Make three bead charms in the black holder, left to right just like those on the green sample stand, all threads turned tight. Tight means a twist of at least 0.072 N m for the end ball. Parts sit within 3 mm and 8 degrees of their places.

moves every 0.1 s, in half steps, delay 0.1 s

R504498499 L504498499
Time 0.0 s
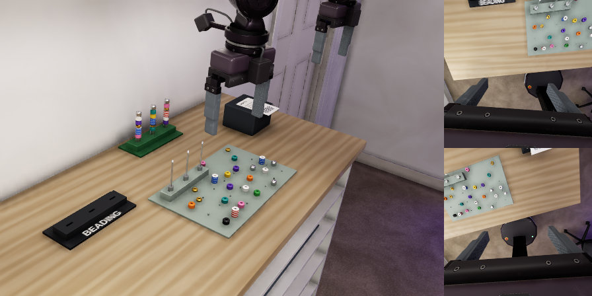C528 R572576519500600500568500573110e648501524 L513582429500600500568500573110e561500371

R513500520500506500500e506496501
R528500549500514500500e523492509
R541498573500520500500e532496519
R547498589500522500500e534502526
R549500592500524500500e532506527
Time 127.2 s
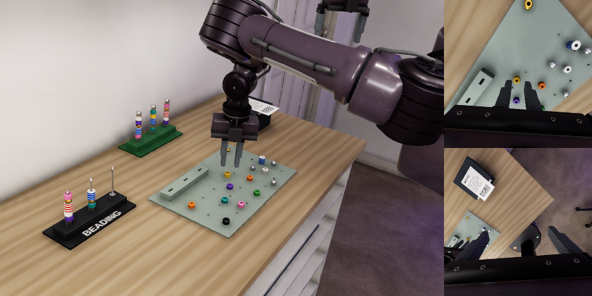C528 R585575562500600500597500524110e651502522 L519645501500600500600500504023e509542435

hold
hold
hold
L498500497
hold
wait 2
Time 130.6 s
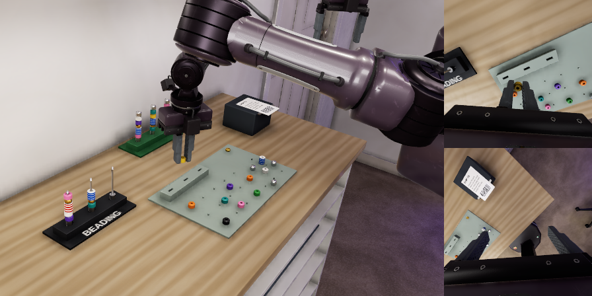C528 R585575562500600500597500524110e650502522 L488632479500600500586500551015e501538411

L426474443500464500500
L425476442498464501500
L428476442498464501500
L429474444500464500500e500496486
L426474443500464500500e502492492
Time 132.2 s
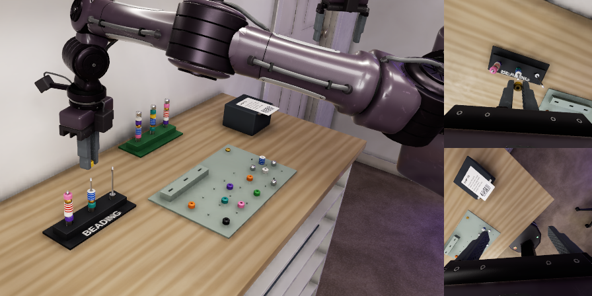C528 R585575562500600500597500524110e651502522 L445621447500600500533500594015e499538398

hold
L506498501
L508496502
L507496500
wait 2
L503518498
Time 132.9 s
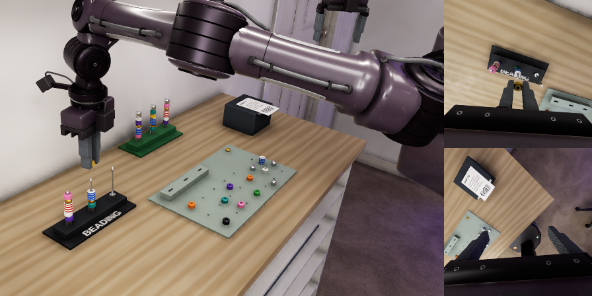C528 R585575562500600500597500524110e650502522 L446621448500600500533500594015e499538397

L503536498
L503536498
L503528501
L504530499
L504532499
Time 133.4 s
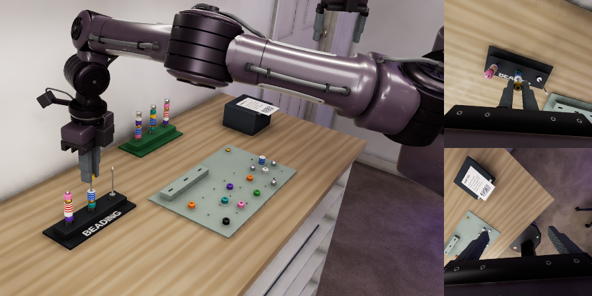C528 R585575562500600500597500524110e650502522 L446630448500600500533500594015e499542398

L503528498
L503520501
L504510499
hold
hold
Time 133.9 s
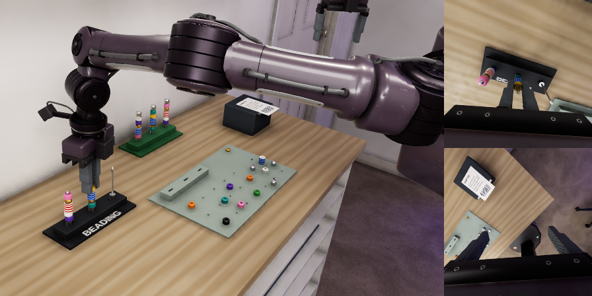C528 R585575562500600500597500524110e651502522 L446636448500600500533500594015e498545399

L504498499500500500510
L504498499500500500508
hold
hold
hold
hold
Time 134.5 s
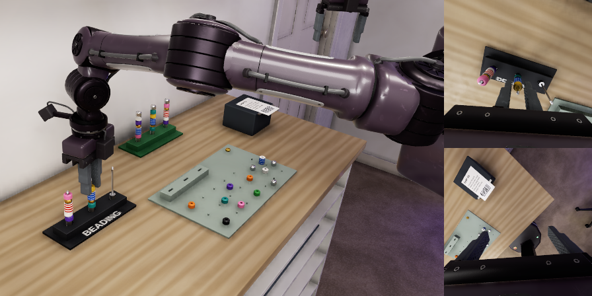C528 R585575562500600500597500524110e650502522 L446636448500600500533500594023e498545399

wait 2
L503466498e503480508
L508438502500502500500
L534436511501516502500
L563452518500532500500
L580482523500542500500
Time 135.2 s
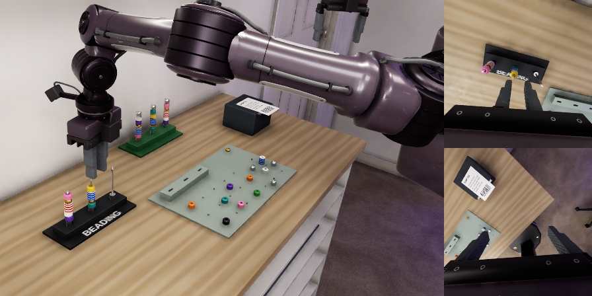C528 R585575562500600500597500524110e651502522 L450625449500600500541500591023e499539396

L591512528500548500500
L595524531499552498500
L596526532499552498500e500498507
L596526532500552500500e500494514
L596524532500552500500
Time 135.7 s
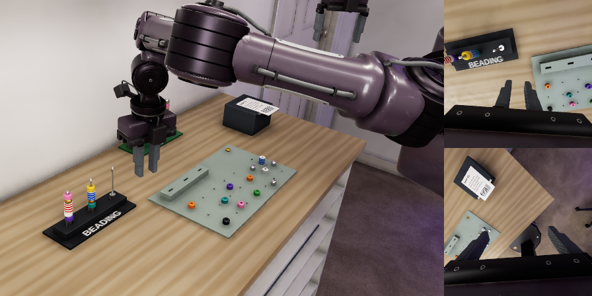C528 R585575562500600500597500524110e650502522 L475629458500600500578500562023e500538391

L595522531500550500500
L595524531502550499500
L596524532502552499500
L593524532500550500500e500496548
L588522528500546500500
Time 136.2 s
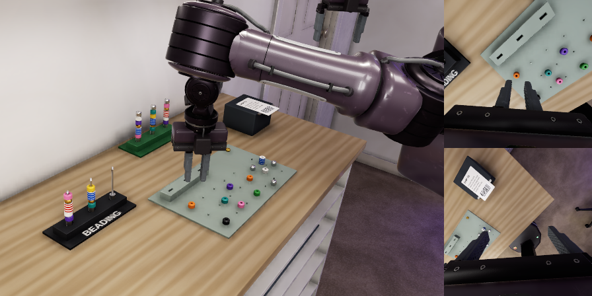C528 R585575562500600500597500524110e650502522 L501636467500600500599500517023e499539396

L577520526500542500500
L558524519500532500500
L537526512502520499500
L518524502
L506518498500502500500
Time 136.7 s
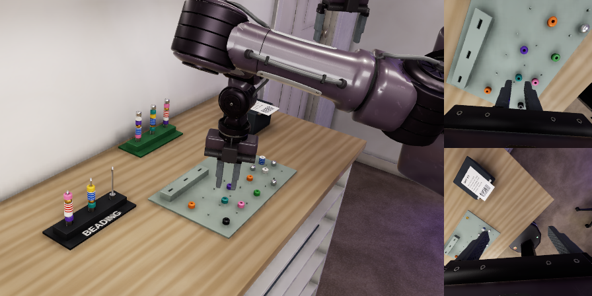C528 R585575563500600500597500524110e650502522 L517643472500600500599500487023e500540407

hold
L502500499
hold
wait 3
L499500498
hold
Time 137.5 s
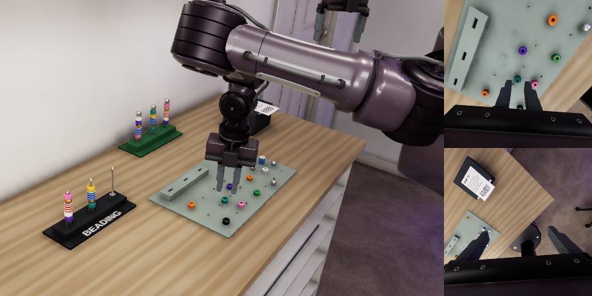C528 R585575562500600500597500524110e650502522 L517645472500600500599500487023e500541408

hold
hold
L502518499
L502536499
L502534499e501510516
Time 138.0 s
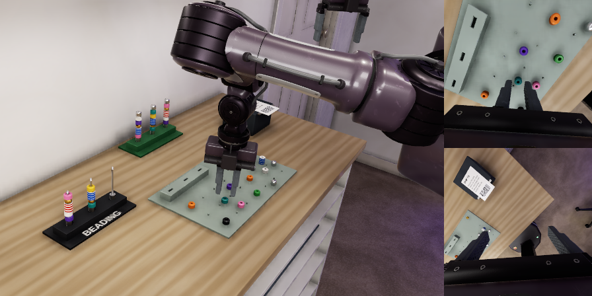C528 R585575562500600500597500524110e650502522 L517648472500600500599500487023e500542409

L502522499
L502510499
hold
hold
hold
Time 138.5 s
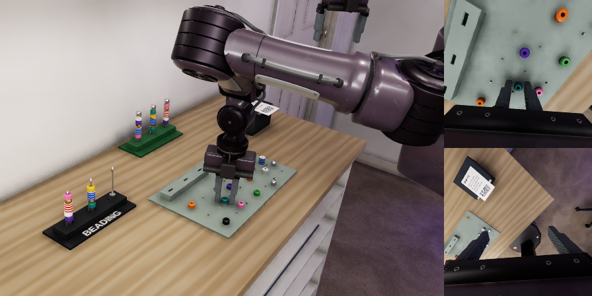C528 R585575562500600500597500524110e650502522 L517652472500600500599500487023e500544411

L502498499500500500477
hold
hold
hold
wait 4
L498466497500498500500
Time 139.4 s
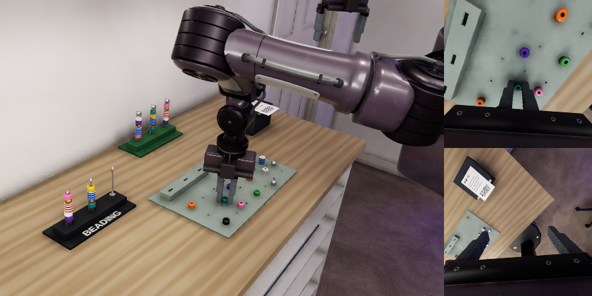C528 R585575562500600500597500524110e650502522 L517652472500600500599500487015e500544411

L489436495500494500500
L461432485500478500500
L431444472500460500500
L410454466500450500500
L404464463499446498500e501492461
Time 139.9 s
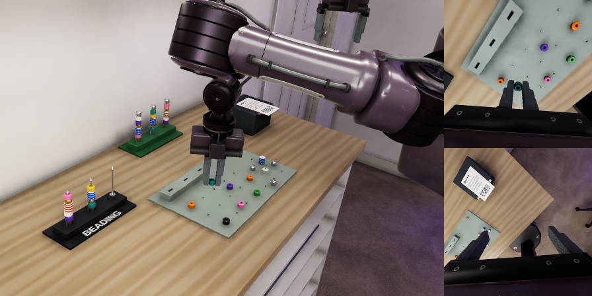C528 R586575562500600500597500524110e650502522 L505638468500600501600500509015e499539401

L402468464500444500500e502492470
L405468465498446501500
L404468463498446501500
L405466465499446503500
L405466465501446502500
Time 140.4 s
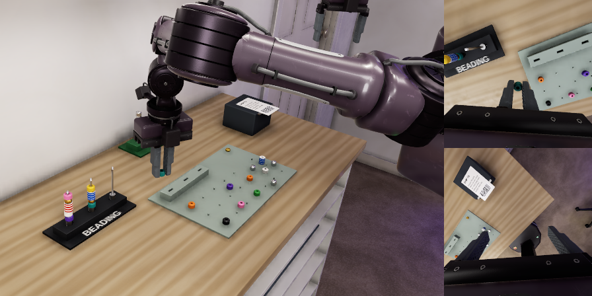C528 R585575562500600500597500524110e650502522 L477629459500600500582500558015e499538391

L405468465500446500500e501490516
L409468464498448501500
L415468470499452503500
L433476475498460501500
L450482483500470500500
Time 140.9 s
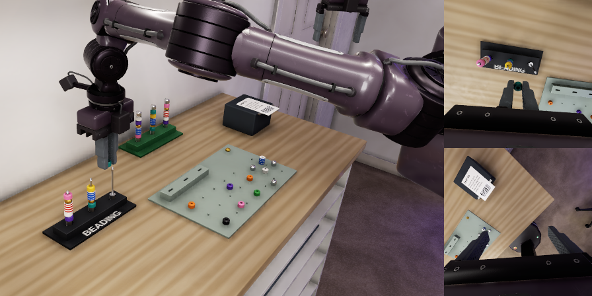C528 R585575562500600500597500524110e650502522 L452621449500600500544500590015e500537393

L471494488499482503500
L488506493499492503500
hold
hold
L504498499500500500500
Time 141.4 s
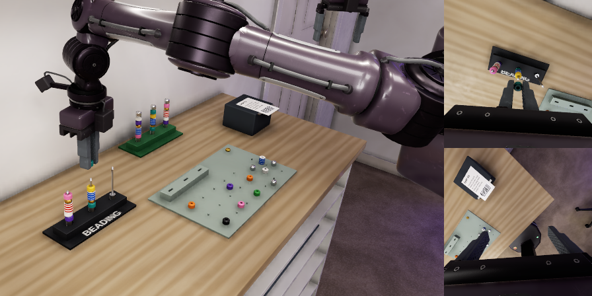C528 R585575562500600500597500524110e651502522 L445621448500600500534500594015e499538397

hold
L504502499
L506516498
L506528498
L504530499
L504524499
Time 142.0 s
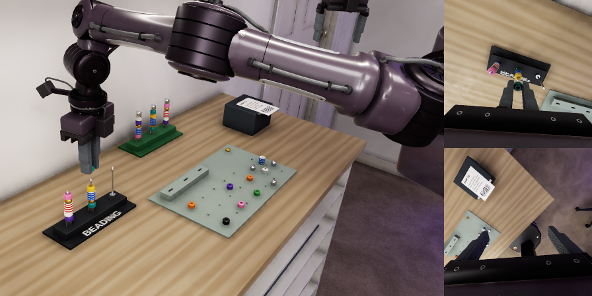C528 R585575562500600500597500524110e650502522 L446625448500600500533500594015e499540397

L503522498
L503522498
L503520498
L503514501
hold
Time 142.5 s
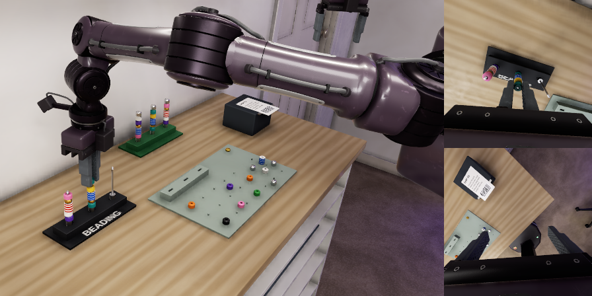C528 R585575562500600500597500524110e650502522 L446632447500600500533500594015e499543398

L504498499
hold
hold
hold
hold
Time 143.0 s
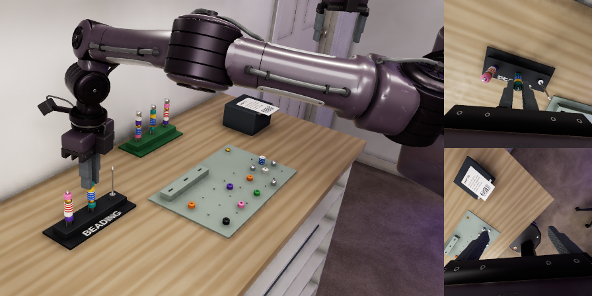C528 R585575562500600500597500524110e650502522 L446633448500600500533500594015e499543398

hold
L507496500
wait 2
L503498498
hold
L504498499500500500510
L504498499500500500508
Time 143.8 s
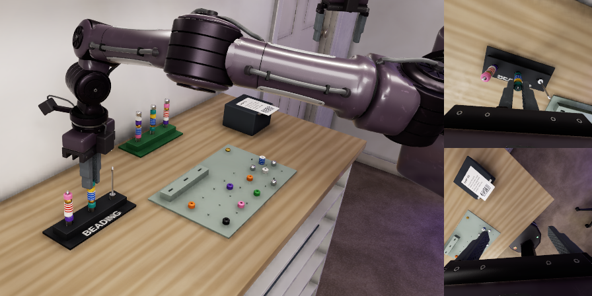C528 R585575562500600500597500524110e650502522 L446633448500600500534500594015e499543398

hold
hold
hold
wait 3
L507466500
L516440502500504500500
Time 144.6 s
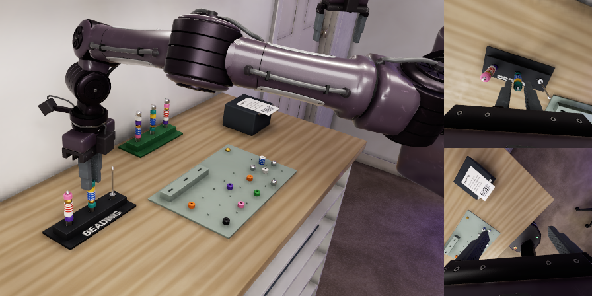C528 R585575562500600500597500524110e650502522 L446633448500600500534500594023e499543398

L540448509500516500500e506470487
L565474515500528500500
L577496518500534500500
L580512519500534500500
L578518520500534500500
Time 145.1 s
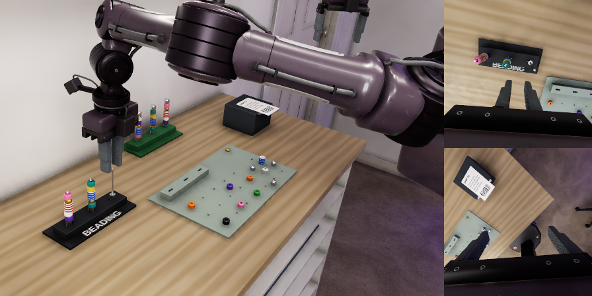C528 R585575562500600500597500524110e651502522 L458623451500600500550500586023e500538391

L578518520500536500500
L580518519499536498500
L580516519499534498500e499498510
L579516522500534500500e499496513
L578516520500534500500e498498516
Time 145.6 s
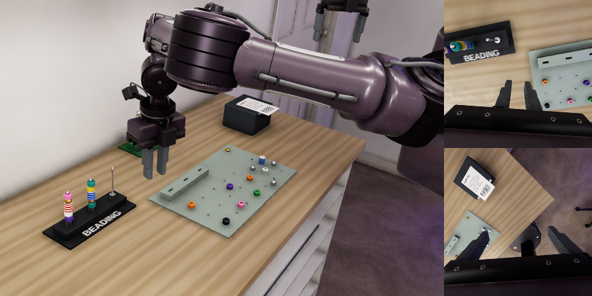C528 R585575562500600500597500524110e650502522 L479629456500600500576500565023e500539388

L578518520502534499500e498502518
L580518519502534499500e499500527
L578518520500534500500
L578516520500536500500
L578516520500536500500
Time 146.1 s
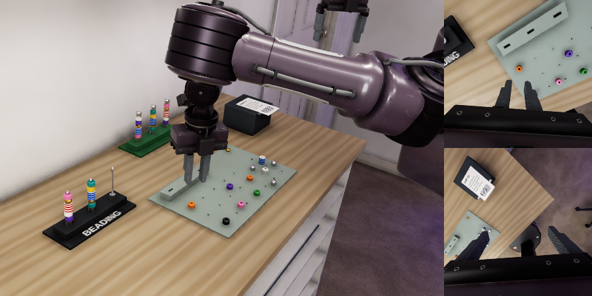C528 R585575562500600500597500524110e650502522 L500634462499600500593501536023e499539393

L577518518499534498500
L575518520500534500500
L574518518502532499500
L558520515502524499500e503502541
L539524508500516500500
